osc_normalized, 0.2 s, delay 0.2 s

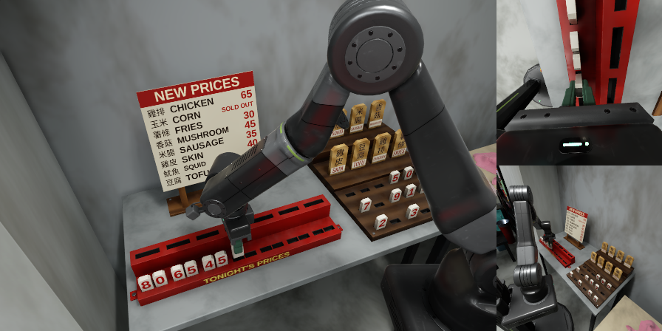R 214 475 47, 0 0 -100, 93 36 0, 11. Base. Camera -294 399 685, 79 5 -61, 3 -100 -5

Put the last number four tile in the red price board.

[0.002, -0.001, -0.030, 0.000, 0.000, 0.000, 1.00, 0.000, 0.000, 0.000]
